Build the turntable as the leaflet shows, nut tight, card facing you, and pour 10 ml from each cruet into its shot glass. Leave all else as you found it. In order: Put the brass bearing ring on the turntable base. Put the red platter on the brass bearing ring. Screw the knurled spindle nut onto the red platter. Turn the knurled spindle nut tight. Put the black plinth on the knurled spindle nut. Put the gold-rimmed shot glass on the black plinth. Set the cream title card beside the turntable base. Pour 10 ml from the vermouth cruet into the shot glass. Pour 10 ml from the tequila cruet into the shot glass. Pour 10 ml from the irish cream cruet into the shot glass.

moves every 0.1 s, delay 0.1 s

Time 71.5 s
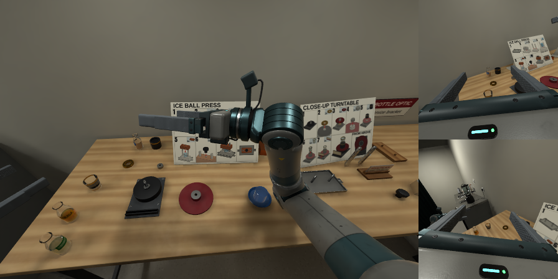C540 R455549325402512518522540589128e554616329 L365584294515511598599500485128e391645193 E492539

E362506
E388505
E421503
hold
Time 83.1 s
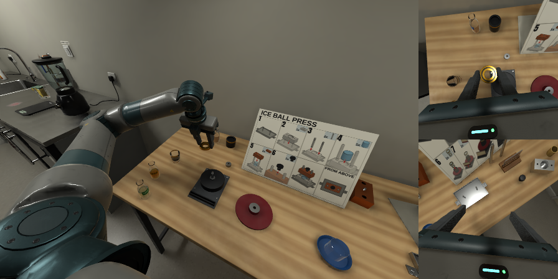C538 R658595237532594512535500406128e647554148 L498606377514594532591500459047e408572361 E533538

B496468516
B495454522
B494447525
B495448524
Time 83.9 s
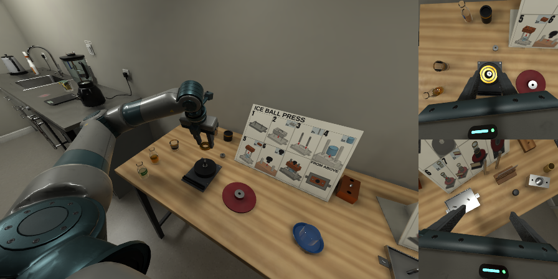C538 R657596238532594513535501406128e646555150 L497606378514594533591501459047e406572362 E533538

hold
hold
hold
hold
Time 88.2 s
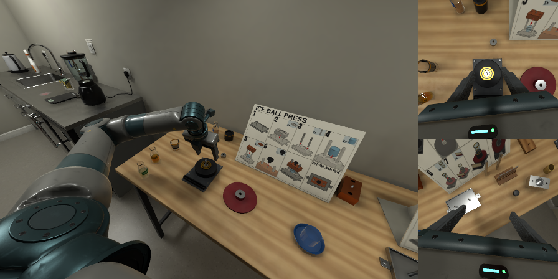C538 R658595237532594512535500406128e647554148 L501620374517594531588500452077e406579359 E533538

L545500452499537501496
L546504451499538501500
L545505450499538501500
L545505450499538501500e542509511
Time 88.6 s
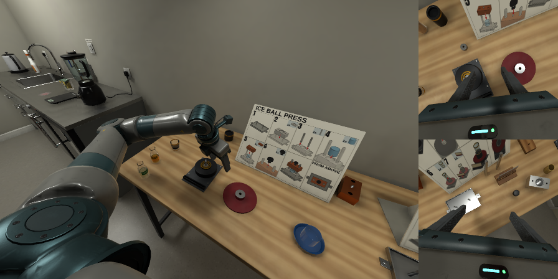C538 R658595237532594512535500406128e647554148 L517620357527594520557501418073e420582363 E533538

L544506451499538501497
L540512454499535501500
L534519461499530501500
L522526473499521500500
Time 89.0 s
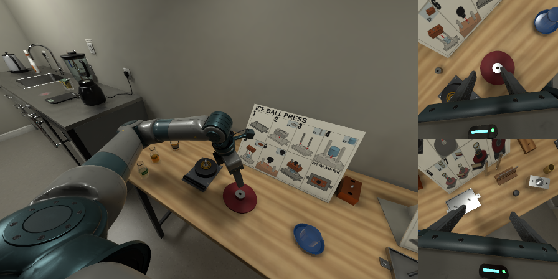C538 R658595237532594512535500406128e647554148 L529623344531595509525501403070e431584366 E533538

L512527485
L503521493
hold
hold
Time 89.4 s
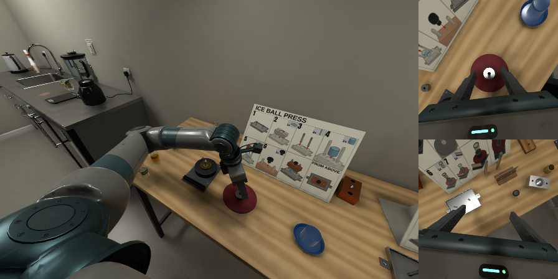C538 R658595237532594512535500406128e647554148 L534631339532595504511500401070e436590365 E533538

L499500500
hold
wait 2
L499507500
L499514500500501500500
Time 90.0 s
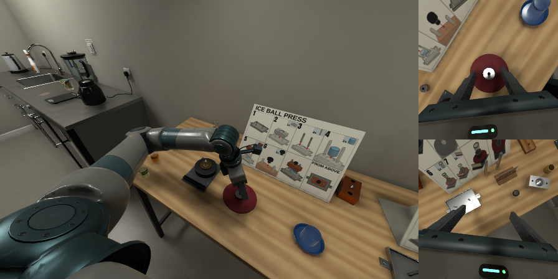C538 R658595237532594512535500406128e647554148 L534632339532595504511500401070e436591365 E533538

L498521500
L498522500
L498520500
L499516499
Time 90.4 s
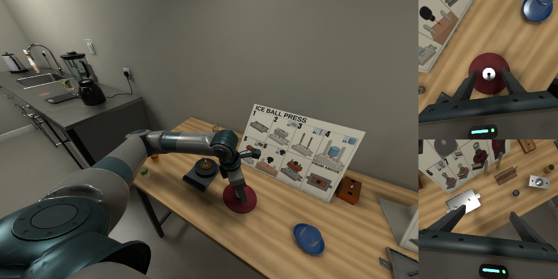C538 R658595237532594512535500406128e647554148 L534638339532595503510500401070e434595363 E533538

L499510499
hold
hold
hold
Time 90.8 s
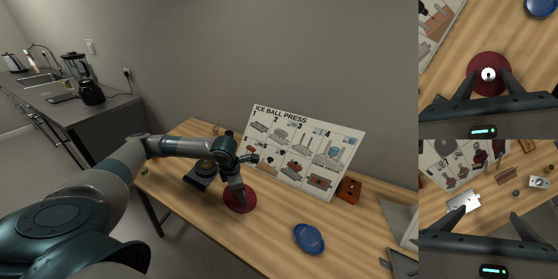C538 R658595237532594512535500406128e647554148 L534641339532595503510500401070e434596362 E533538

L498500500500500500492
hold
L499499500500500500492
hold
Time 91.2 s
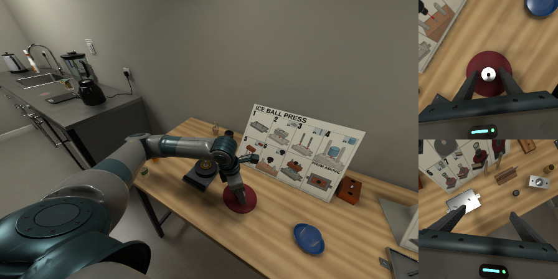C538 R658595237532594512535500406128e647554148 L534642339532595503510500401057e434596362 E533538

L499499499500500500492
hold
L499499499500500500492
hold
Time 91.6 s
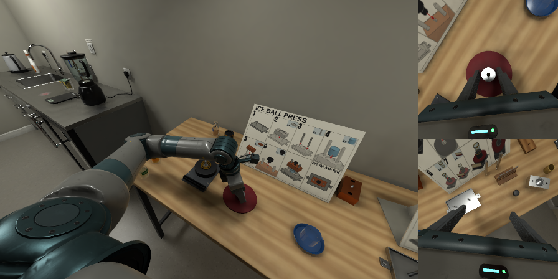C538 R658595237532594512535500406128e647554148 L534642339532595503510500401041e434596362 E533538

L499499500500500500492
hold
hold
hold
L499489500500500500492
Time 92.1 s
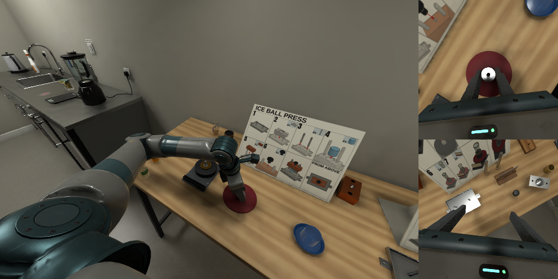C538 R658595237532594512535500406128e647554148 L534642339532595503510500401038e434596362 E533538

L499476500
L499458500
L497445501500499499500e510468512
L492435506500494500500e506462514
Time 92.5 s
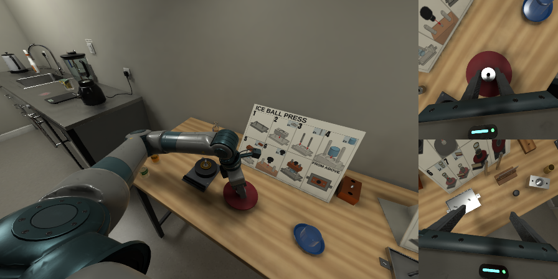C538 R658595237532594512535500406128e647554148 L534634339531595503510500401038e435593364 E533538

L485432514500488500500e498456513
L474442526500479500500
L465457536500472500500
L458476543500466500500
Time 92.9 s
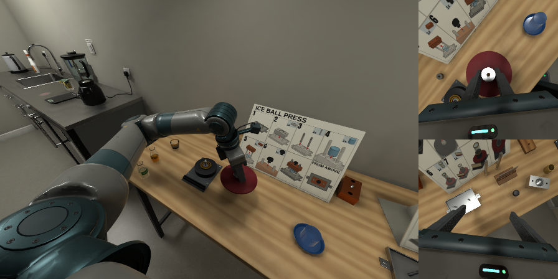C538 R658595237532594512535500406128e647554148 L527612346531595509529500404038e432578368 E533538

L455488546500464500500
L454496547500463500500
L453498546500463500500
L453499546500463500500
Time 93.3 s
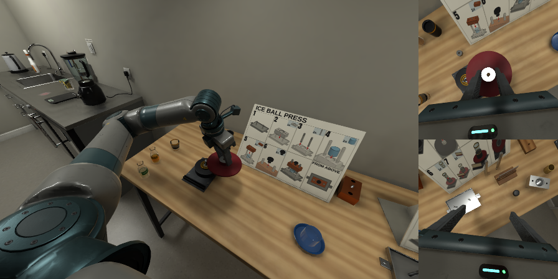C538 R658595237532594512535500406128e647554148 L513610361524595520565499424038e419575365 E533538

L455501544501464500500
L460511539501469500500
L466523531501474500500
L478530520501483500500
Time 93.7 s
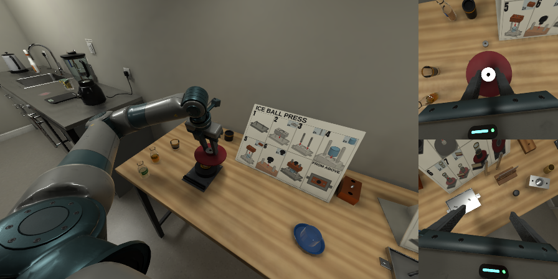C538 R658595237532594512535500406128e647554148 L500613374516595528588499452038e409574361 E533538

L488530510
L495520503
L498510500
L499502499500500500500
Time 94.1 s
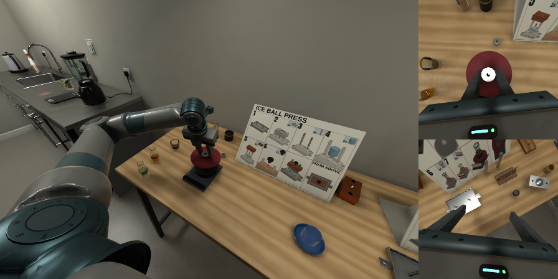C538 R658595237532594512535500406128e647554148 L498621377513595529591500459038e406578359 E533538

hold
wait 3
L499503499
L499508499
L499512499
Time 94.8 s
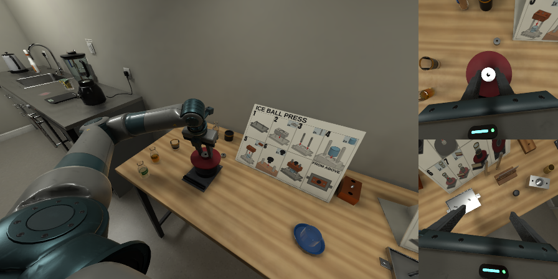C538 R658595237532594512535500406128e647554148 L498621377513595529591500459038e406578359 E533538

L500513500
L500513500
L499513499
L499513499
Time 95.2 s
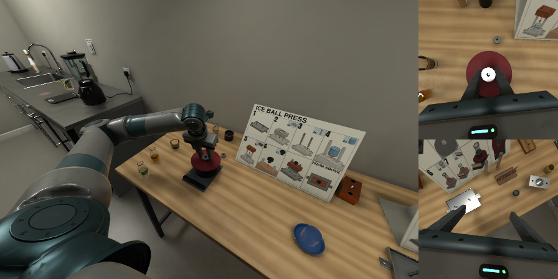C538 R658595237532594512535500406128e647554148 L498626377513595529591500459038e406580358 E533538

L499513499e500502499
L499513499
L499512499
L499508499
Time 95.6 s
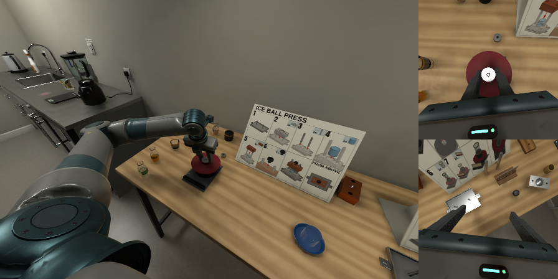C538 R658595237532594512535500406128e647554148 L498631377513595529591500459038e405581357 E533538

hold
hold
hold
L499500499500500500529
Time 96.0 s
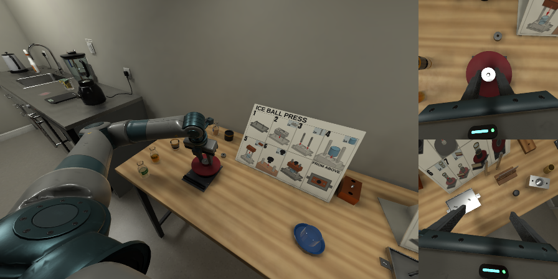C538 R658595237532594512535500406128e647554148 L498632377513595529591500459038e405581357 E533538

hold
hold
hold
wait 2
L499488500
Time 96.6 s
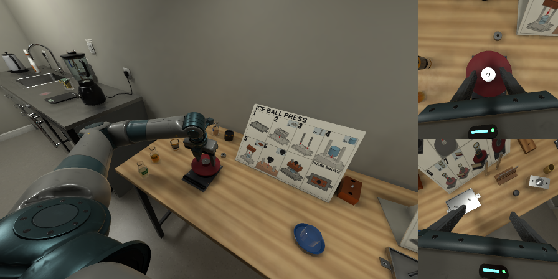C538 R658595237532594512535500406128e647554148 L498632377513595529591500459067e405581357 E533538

L500475501500499500500
L505462505498496500500
L511458511495492501495
L524471523489484502500
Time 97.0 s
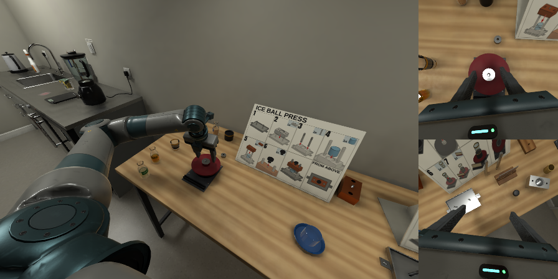C538 R658595237532594512535500406128e648554148 L499623378512595528593499462063e408578360 E533538

L535488534485477503495e559489525
L543503541482471503500e567485525
L545510544482469503497e569482522
L540519539484472503500e562493515
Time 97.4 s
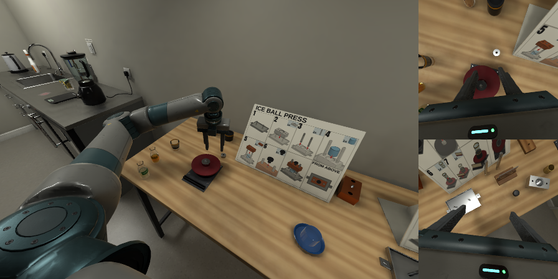C538 R658595237532594512535500406128e647554148 L511622390503599511599498490055e428575367 E533538

L532530531487478502500e551505508
L520536519492486501500
L509534510
L502524504
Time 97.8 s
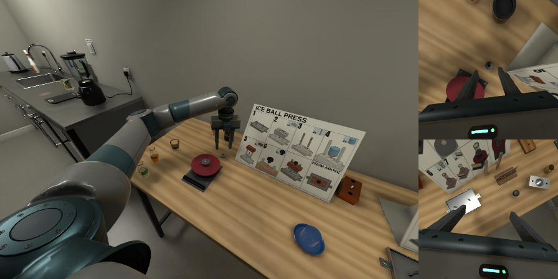C538 R658595237532594512535500406128e647554147 L520631398499600499600501510055e441577369 E533538

hold
L499504500
hold
hold
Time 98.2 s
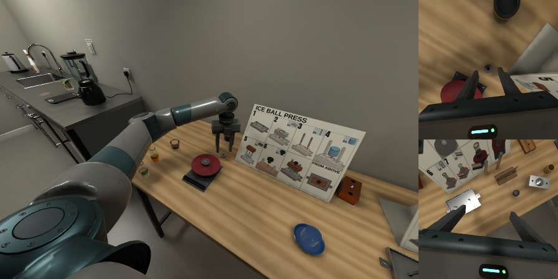C538 R658595237532594512535500406128e647554148 L520635398500600499599500510055e441578369 E533538

hold
L499511500
L499521501501499500500
L499527501
L499525500
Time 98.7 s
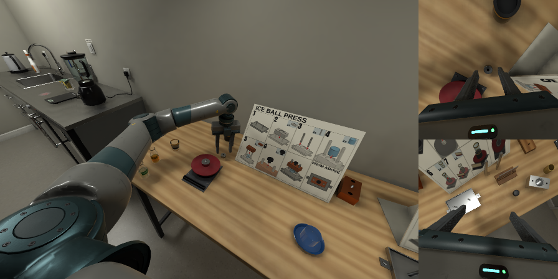C538 R658595237532594512535500406128e647554148 L520638399500600500599500511055e441579369 E533538

L499516500
hold
hold
hold
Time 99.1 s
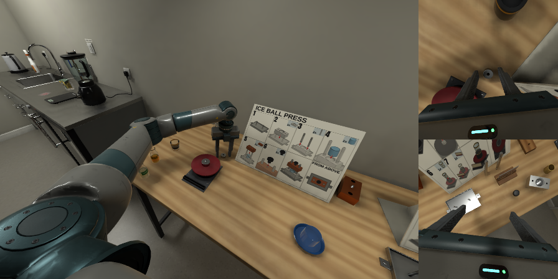C538 R658595237532594512535500406128e647554148 L520644399500600500599500511055e441582368 E533538

L499499499500500499460
L499499499500500499460
L499499499500500500462
hold
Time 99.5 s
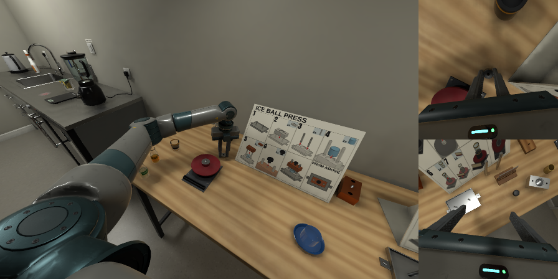C538 R658595237532594512535500406128e647554148 L520644399500600500599500511026e441583368 E533538

hold
L499499500
hold
hold
L499489499
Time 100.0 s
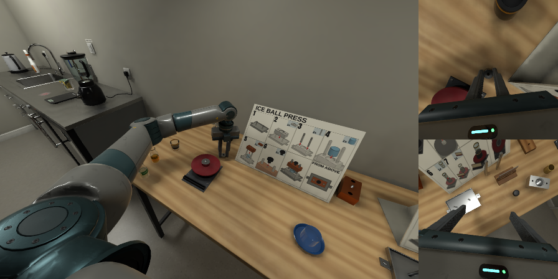C538 R658595237532594512535500406128e647554148 L520644399500600500599500511026e441583368 E533538

L499477499
L499461500
L498449499500501500500
L493439495500503500500
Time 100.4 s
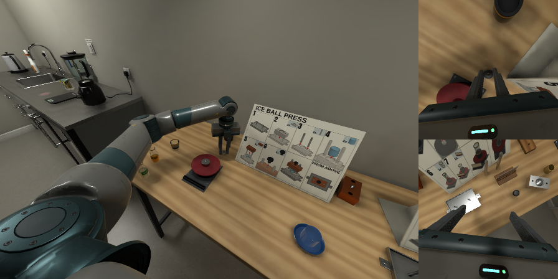C538 R658595237532594512535500406128e647554147 L520635399500600501599500511026e441578369 E533538

L487435488500505500500e489462505
L475443475500510500500e472456502
L463457463499515500500e457460497
L452475453499519500500e446475491
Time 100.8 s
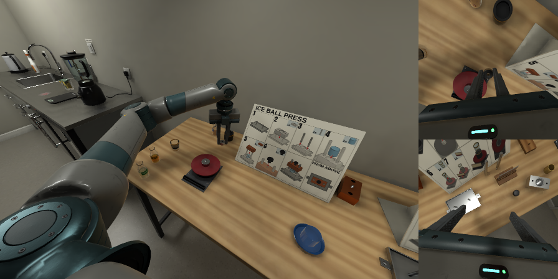C538 R658595237532594512535500406128e647554147 L514616393500600502600500502026e433566370 E533538

L448491450498521500500e445489487
L454509455498519500500
L464523464498515501500
L478531477499510501500
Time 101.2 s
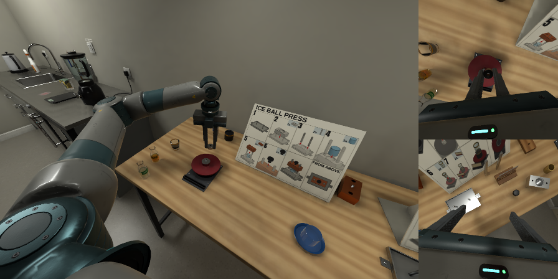C538 R658594237532594512535500406128e648554148 L500615379501600501598500481026e417563366 E533538

L488531488
L495521495
L498511498
hold
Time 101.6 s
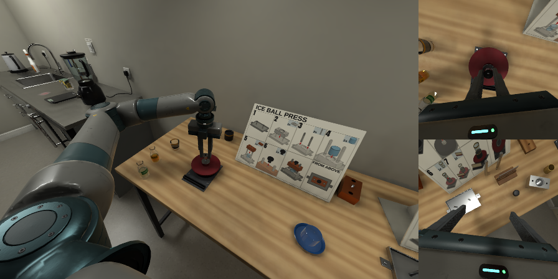C538 R658594237532594512535500406128e647554148 L497623376500600500597500476026e414566364 E533538

L499500499
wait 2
L499503499499500499500
L499508499
L499511499
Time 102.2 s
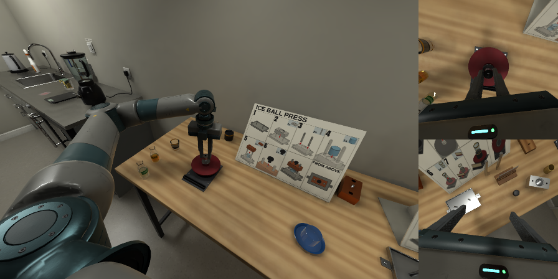C538 R658594237532594512535500406128e647554148 L497624376500600500597500476026e413567364 E533538

L499512499
hold
hold
hold
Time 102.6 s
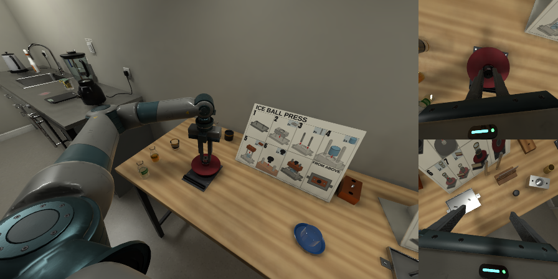C538 R658594237532594512535500406128e647554148 L497628376501600500597499476025e413568363 E533538

hold
L499501499500523500500
L499501499500546500500
L499501499500565500500
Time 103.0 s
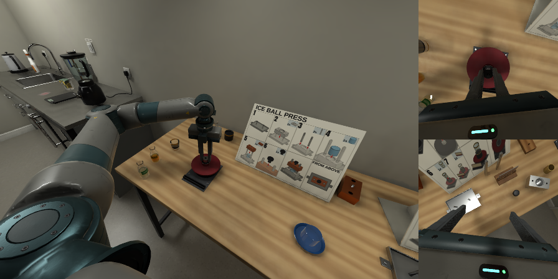C538 R658594237532594512535500406128e647554148 L497628376500600500594500466025e413568364 E533538

L499501499500571500500e503497501
L499501499500572500500
L499501500500573500500
L498501500500573500500
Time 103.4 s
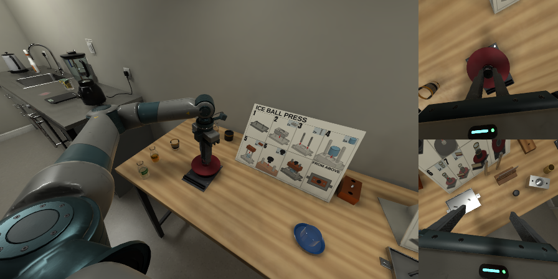C538 R658595237532594512535500406128e647554148 L497628376500600499544499410025e413568364 E533538

L498500500500574500500
L498500500500573500500
L498500500500573500500e502496501
L498500500500573500500
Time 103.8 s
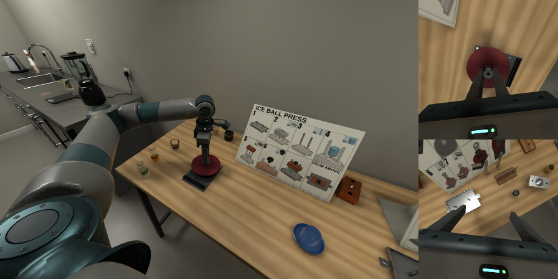C538 R658595237532594512535500406128e647554148 L497628376500600499465499406025e413568364 E533538

L498500500500573500500
L498500500500573500500
L499500500500573500500
L499500501501573500500
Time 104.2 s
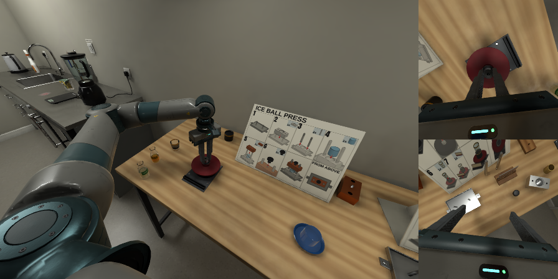C538 R658595237532594512535500406128e647554148 L497628376500600500408500462025e413567364 E533538

L499500501501573500500e502495501
L499500501501573500500
L499500501501572500500
L499500501501572500500
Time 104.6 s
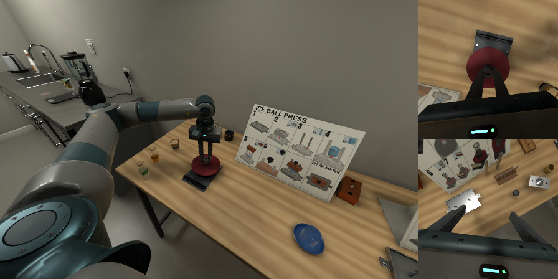C538 R658595237532594512535500406128e647554148 L497628376500600500405500531025e413566364 E533538

L499500501501569500500
L499500501501550500500
L499500500501529500500
hold
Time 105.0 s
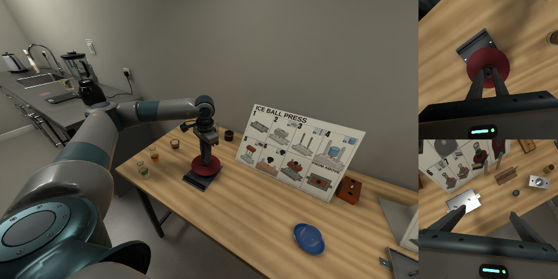C538 R658595237532594512535500406128e647554148 L497628376500600500452500588025e413566364 E533538

hold
hold
hold
L499500500500500500513
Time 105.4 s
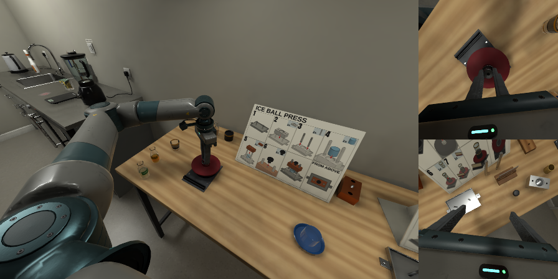C538 R658595237532594512535500406128e647554148 L497628376500600500461500592025e413566364 E533538

hold
hold
hold
L500499499500487500500
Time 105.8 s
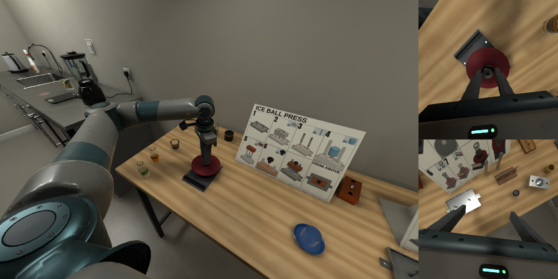C538 R658595237532594512535500406128e647554148 L497629376500600500461500592038e413566364 E533538

L500499500500465500500
L500499500500443500500
L499499500501430500500e503501501
L499499499501426500500
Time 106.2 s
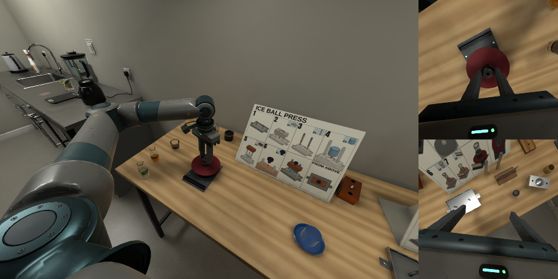C538 R658595237532594512535500406128e647554148 L497629376499600500422499563038e413566364 E533538

L499499499500425500500
L499499499500425499500
L499499499500424499500e500501500
L499500499500424500500
